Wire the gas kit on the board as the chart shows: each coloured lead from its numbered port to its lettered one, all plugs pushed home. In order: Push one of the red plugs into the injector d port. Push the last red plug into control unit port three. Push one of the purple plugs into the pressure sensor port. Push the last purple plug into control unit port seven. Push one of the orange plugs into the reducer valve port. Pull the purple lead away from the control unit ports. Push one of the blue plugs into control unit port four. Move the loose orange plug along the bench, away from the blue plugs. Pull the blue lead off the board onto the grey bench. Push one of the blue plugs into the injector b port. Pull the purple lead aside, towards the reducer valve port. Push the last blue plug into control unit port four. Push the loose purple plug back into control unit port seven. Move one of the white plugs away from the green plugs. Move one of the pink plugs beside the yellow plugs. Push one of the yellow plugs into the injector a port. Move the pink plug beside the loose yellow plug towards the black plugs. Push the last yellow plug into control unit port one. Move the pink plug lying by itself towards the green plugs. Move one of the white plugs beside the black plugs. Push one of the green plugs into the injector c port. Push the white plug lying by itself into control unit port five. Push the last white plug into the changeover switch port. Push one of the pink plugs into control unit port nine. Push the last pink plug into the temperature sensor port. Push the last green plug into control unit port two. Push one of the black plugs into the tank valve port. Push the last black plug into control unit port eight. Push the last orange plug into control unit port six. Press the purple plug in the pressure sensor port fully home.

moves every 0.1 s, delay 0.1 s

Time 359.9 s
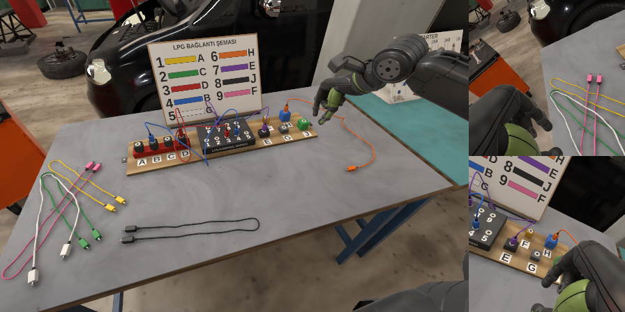C545 R557583373483599498486500599012t515528624i515566625m506544574r490540566l479539560e618548292 L370583312515599508547500412012t515472624i515434626m506457574r490460566l479461560e367548211 E482545

B496531447
B497524458
B498517471
B499509484
hold
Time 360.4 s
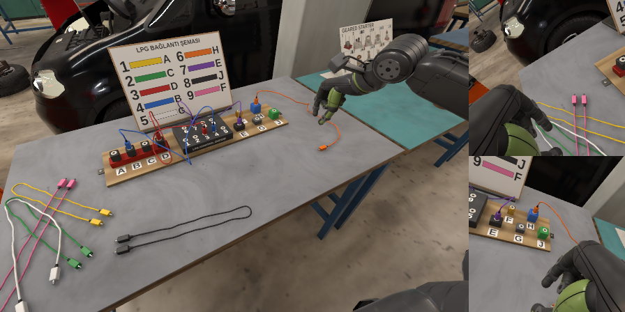C545 R558583373483599498486500599012t515528624i515566625m506544574r490540566l479539560e619548293 L370583312515599508547500412012t515472624i515434626m506457574r490460566l479461560e368548211 E482545

hold
hold
hold
hold
E502500
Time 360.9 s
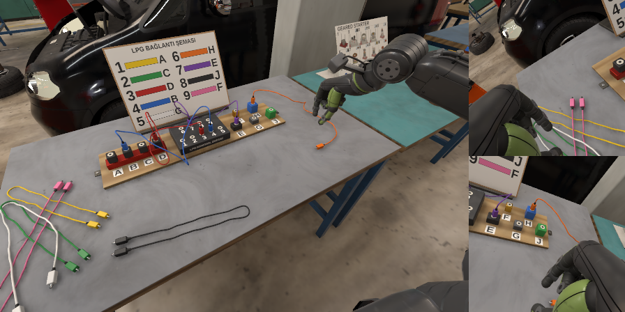C545 R557584373483599498486500599012t515528624i515566625m506544574r490540566l479539560e618548292 L370583312515599508547500412012t515472624i515434626m506457574r490460566l479461560e366548210 E482545

E519500
E546500
E571500
E580500
E564500
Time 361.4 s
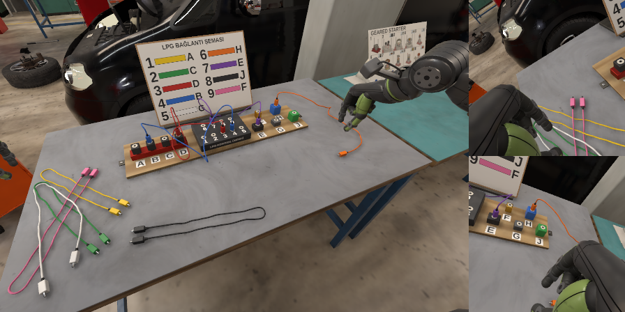C545 R578584362483599500502500600012t515528624i515566625m506544574r490540566l479539560e626548273 L384583331516599506533500406012t515472624i515434626m506457574r490460566l479461560e365548231 E491545

hold
hold
hold
hold
hold
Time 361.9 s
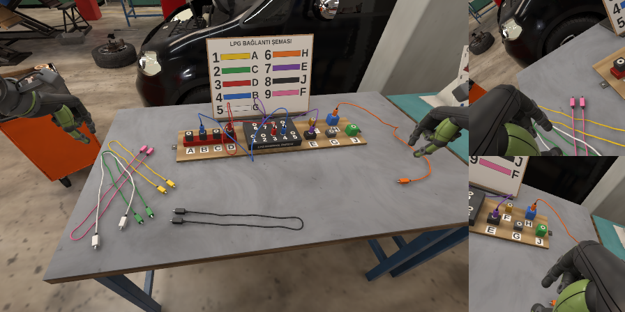C545 R605584342484599504524500597012t515528624i515566625m506544574r490540566l479539560e633548244 L409583354517599502511500401012t515472624i515434626m506457574r490460566l479461560e369548260 E504545

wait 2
L501500498500504499500
L501503496500508497500
L502507494500513496500
L503510493500517495500
L504511492500518494500
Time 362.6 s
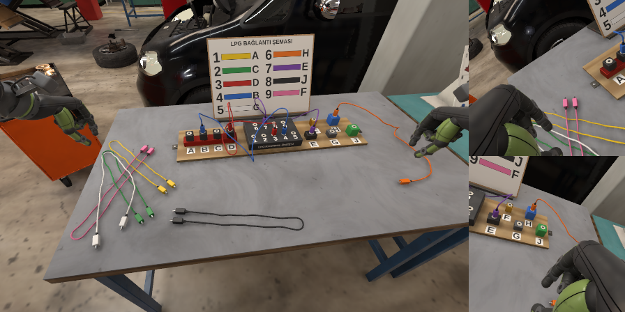C545 R606584341484599504524500597012t515528624i515566625m506544574r490540566l479539560e633548244 L410585353520598499499499400012t515472624i515434626m506457574r490460566l479461560e368549259 E504545

L505512491500518494500
L505512492499518494500
L505513492498518494500
L505513492498518495500
L505512492498518495500
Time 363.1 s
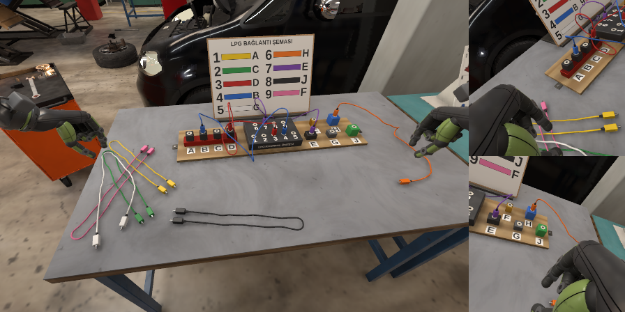C545 R606584342484599504524500597012t515528624i515566625m506544574r490540566l479539560e633548244 L413592348529595489466500406012t515472624i515434626m506457574r490460566l479461560e368550259 E504545

L505512492497519495500
L505513492497519495500
L505512492497518495500
L506512491496518496500
L506513491496518496500
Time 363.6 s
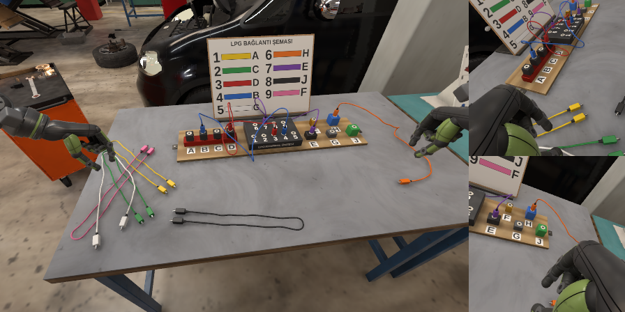C545 R606584342484599504524500597012t515528624i515566625m506544574r490540566l479539560e633548244 L416599344532591474436500423012t515472624i515434626m506457574r490460566l479461560e370552266 E504545

L506513492496518497500e509502521
L506512493495518497500
L506512493495518497500
L507513492495518497500
L507512492495518498500
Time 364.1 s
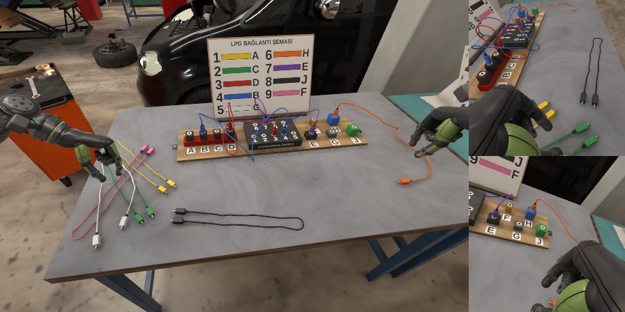C545 R606584341484599504524500597012t515528624i515566625m506544574r490540566l479539560e633548244 L419606339526586456414500449012t515472624i515434626m506457574r490460566l479461560e376555277 E504545

L507512492494518498500
L506513492494518498500
L506515493494518499500
L505517494495518500500
L503522494496515500500
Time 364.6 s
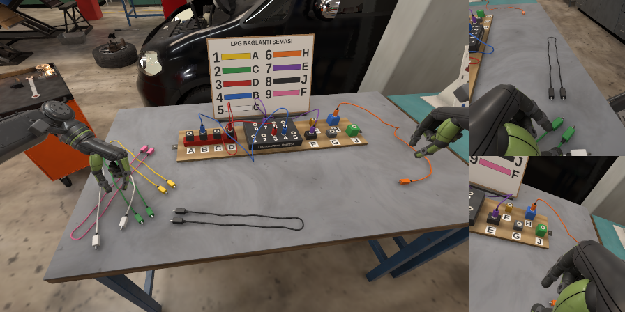C545 R606584341484599504524500597012t515528624i515566625m506544574r490540566l479539560e633548244 L422614335511580441402500481012t515472624i515434626m506457574r490460566l479461560e385560290 E504545

L501526495497510500500e518512515
L500522496498505500500e513509510
L500514497
L500507498
hold
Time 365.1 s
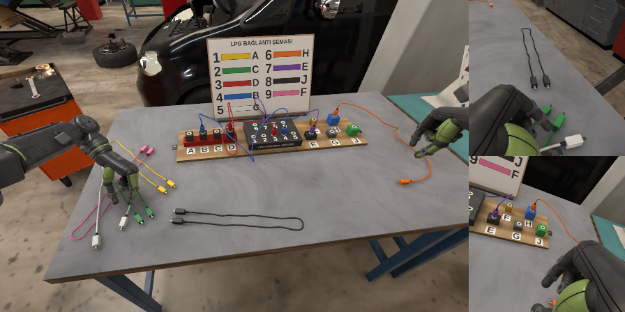C545 R606584341484599504524500597012t515528624i515566625m506544574r490540566l479539560e633548243 L422626333501577436400500498012t515472624i515434626m506457574r490460566l479461560e393566296 E504545

L499499499
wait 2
L500499499
L500501496500501500500
L501505490500502500500
L501507486501502500500
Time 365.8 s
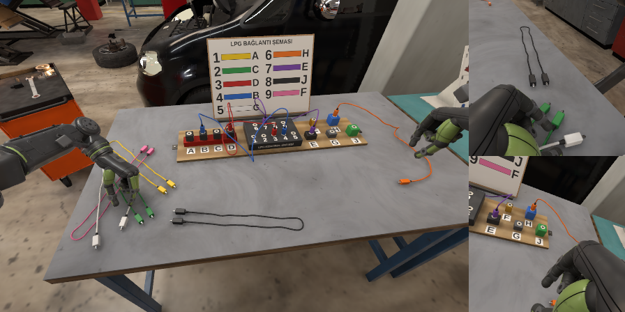C545 R606584341483599504524500597012t515528624i515566625m506544574r490540566l479539560e633548244 L422627332501577436400500498012t515472624i515434626m506457574r490460566l479461560e393566296 E504545

L501507485501502500500
L501508487500502500500
L501509489
L500508491
L499507492
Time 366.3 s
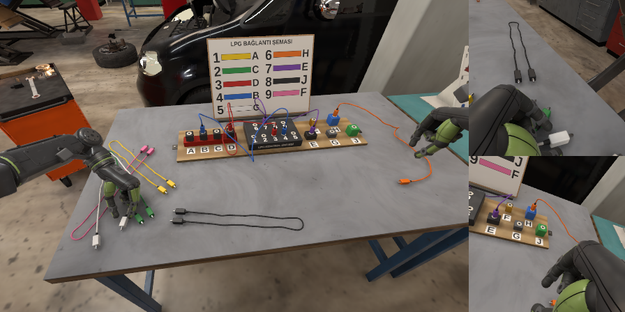C545 R606584341483599504524500597012t515528624i515566625m506544574r490540566l479539560e633548244 L423632325499577436400499502012t515472624i515434626m506457574r490460566l479461560e389567292 E504545

L499506493
L500504495
hold
L500501498i499501499
Lt500495500i500507500
Li500506500
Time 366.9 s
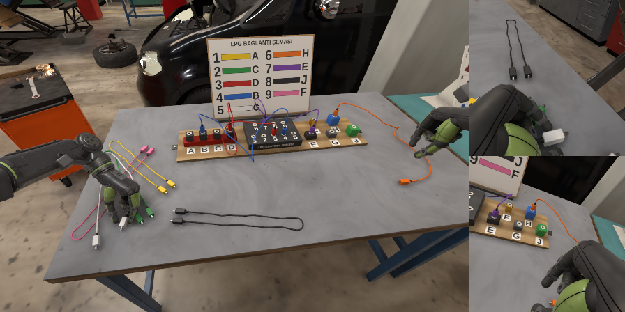C545 R606584341483599504524500597012t515528624i515566625m506544574r490540566l479539560e633548244 L423634323499577436400500502011t515472624i515435625m506457574r490460566l479461560e388568291 E504545

hold
Lt500495500i501508500
Lt500495500
Li501509499
Lt500493497i501511496
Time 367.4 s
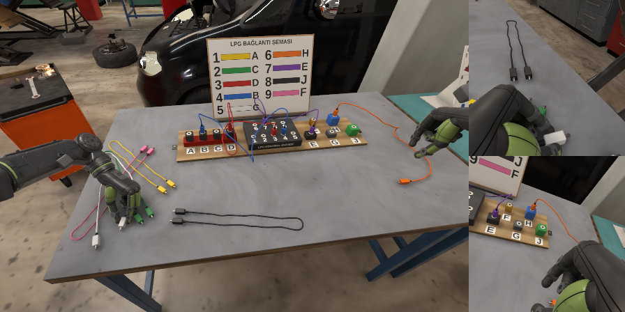C545 R606584341483599504524500597012t515528624i515566625m506544574r490540566l479539560e632548244 L423634323499577436400500501003t515467625i516441627m506457574r490460566l479461560e387568291 E504545

Lt502482493i504522491m500500497r500500498l500500498
L498502498t503471487i506531484r500500497l500500497
Lt504469486i506531483m500500497l501500497
Li503532483m500500497r500500497l501500497
Lm500500497r500500497
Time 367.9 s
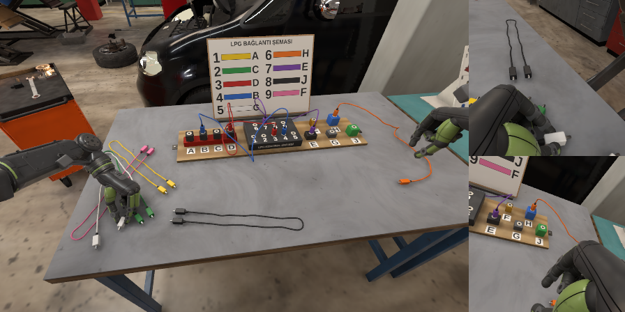C545 R606584341483599504524500597012t515528624i515566625m506544574r490540566l479539560e633548244 L423634323499577436400500501000t515465624i516443626m506457571r491460563l479461557e388568291 E504545

Lm500500497l500500498
Lm500500497r500500497l500500498
hold
L499500498m500500497r500500497l500499498
L499494498
L499486499m500500497r499499498l500499498
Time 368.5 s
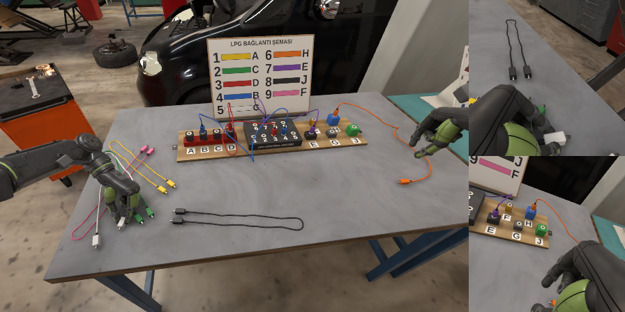C545 R606584341483599504524500597012t515528624i515566625m506544574r490540566l479539560e633548244 L423634323499577436400500501000t515465624i516443626m507456566r491461559l479460553e388568291 E504545

L500474499501499500500t503477491i504525489e492486495
L499465498500498500500t502485495i502517493m500499498l500499499e490481493
L495461496500497500500t502486496i502516494r500499499l500499499
L489464492500497500500m500499499
L479473484500496500500r500498499l500499499
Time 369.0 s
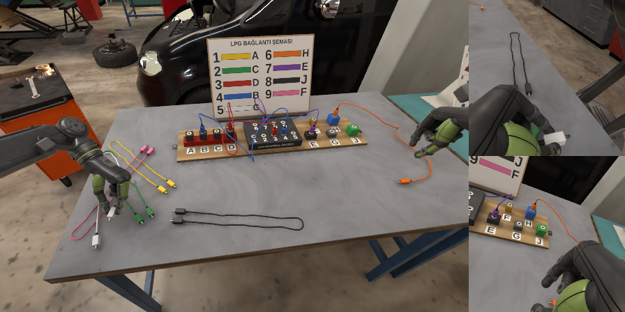C545 R606584341483599504524500597012t515528624i515566625m506544574r490540566l479539560e633548244 L421618322500578437400499498002t515466624i516443626m507455563r490459557l478459551e383561287 E504545

L469483477500496499500t503483494i503518493
L463492472499496499500t503484495i503516494
L463499471499496500500r500499500
L469508476500496500500
L476517482500497500500
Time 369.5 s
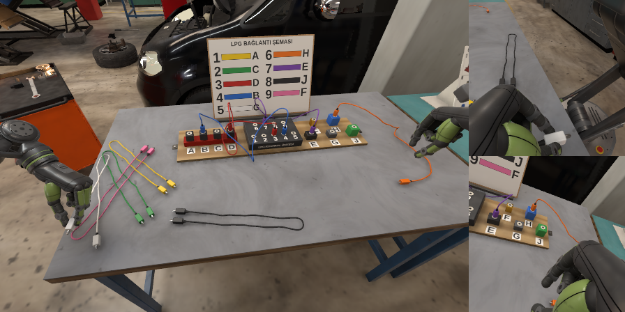C545 R606584341484599504524500597012t515528624i515566625m506544574r490540566l479539560e633548244 L404613309506577437400500491002t516466624i516442626m507455563r490458556l478458550e373557271 E504545

L486525490499497500500
L494529496500497500500
L499531498500497500500
L499529498500498501500e504506509
L500523499
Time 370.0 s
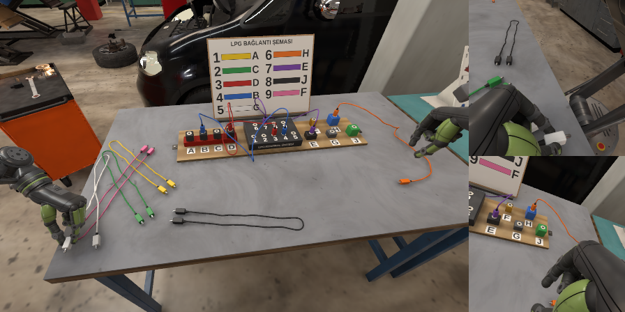C545 R606584342484599504524500597012t515528624i515566625m506544574r490540566l479539560e633548244 L399628306510577437401500485002t516466624i516442626m507455563r490457556l478458550e372560268 E504545

L500515500t502483494i503518493
L500507499t502485495i502516494
hold
hold
hold
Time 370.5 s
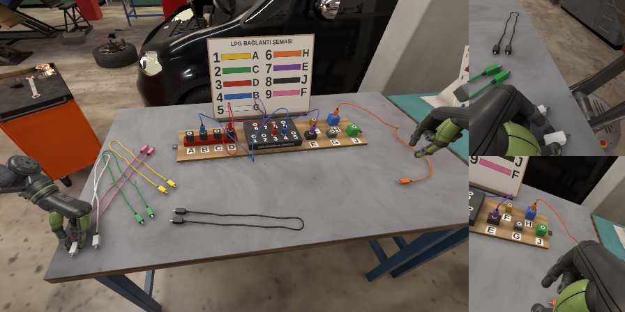C545 R606584341484599504524500597012t515528624i515566625m506544574r490540566l479539560e633548244 L399633306509577437401499485002t516466624i516442626m507455563r490457556l478458550e373562271 E504545

hold
hold
L500499500
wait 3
Lt501492498i501508498
Lt500501500i500501500
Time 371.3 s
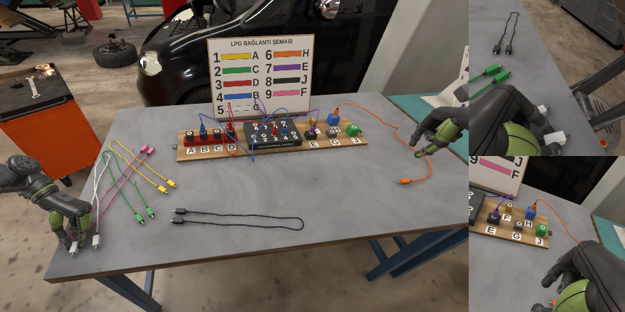C545 R606584341484599504524500597012t515528624i515566625m506544574r490540566l479539560e633548244 L399633306509577437401499485002t516466624i516442626m507455563r490457556l478458550e373562271 E504545

Lt500502500i500498500
Lt500504500i500496499
Lt500507500i499491499m500500502r500501502l500501501
Li499492499m500503504r500503503l501502505
Lt499502500i499496500m500500505r500502506l500502504
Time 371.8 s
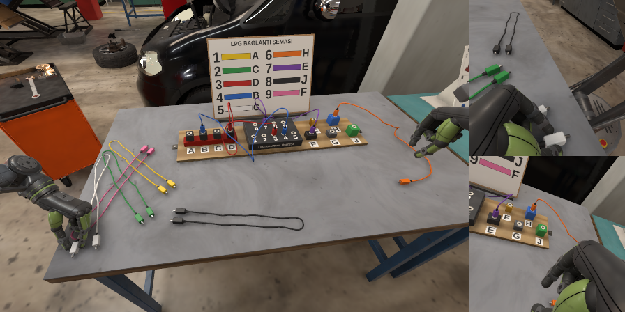C545 R606584341484599504524500597012t515528624i515566625m506544574r490540566l479539560e633548244 L399633306509577437401499485009t516470625i516438626m507455563r490458556l478458551e373562271 E504545

Lm500500504r500501504l501502504
Lm500499507r500500503l500501504
Lr500500502
Li500501500m499500505r500500502l500499503
Lr500500502l501500502
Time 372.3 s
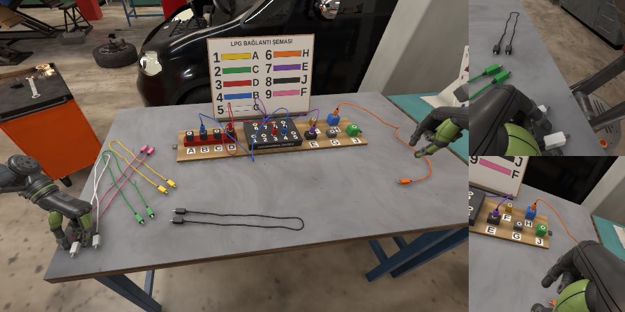C545 R606584341484599504524500597012t515528624i515566625m506544574r490540566l479539560e633548244 L399633306509577437401499485013t515472625i515433626m507456572r490460562l478461557e373562271 E504545

Lr500500502
L500495500m500500501r500500502
L500488500
L500479501
L501469503
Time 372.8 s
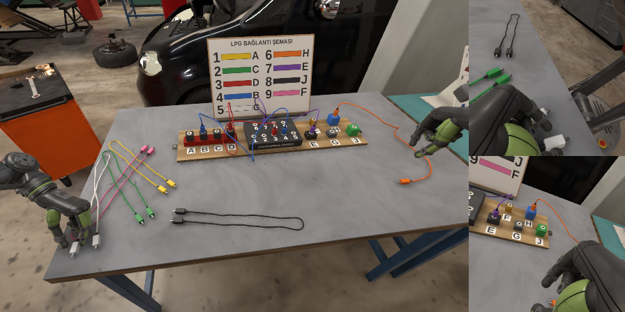C545 R606584341484599504524500597012t515528624i515566625m506544574r490540566l479539560e633548244 L399630306509577437401499485012t515472625i515434626m506456574r490460566l479461559e373561270 E504545

L500463504500497500500
L499461505500493500500
L500464508500489499500
L501468512500485499500
L502477515500482500500
